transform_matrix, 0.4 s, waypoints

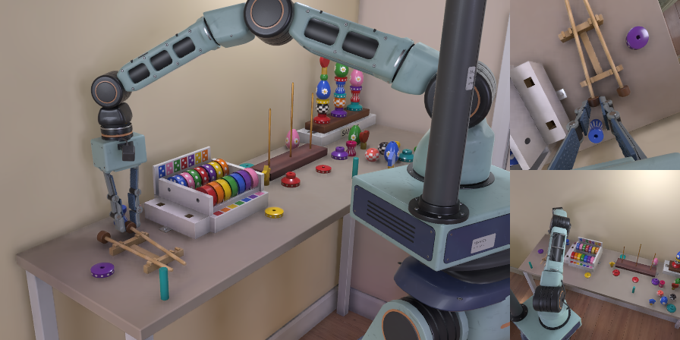R 462 473 34, -8 -2 -100, -23 97 0, 23. Base. Camera -671 772 591, 82 -44 -36, -47 -88 1
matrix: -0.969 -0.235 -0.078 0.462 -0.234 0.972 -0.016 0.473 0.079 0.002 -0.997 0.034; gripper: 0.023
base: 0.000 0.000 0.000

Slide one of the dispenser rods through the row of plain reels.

matrix: -0.958 -0.277 -0.077 0.459 -0.277 0.961 -0.020 0.474 0.079 0.002 -0.997 0.053; gripper: 0.013
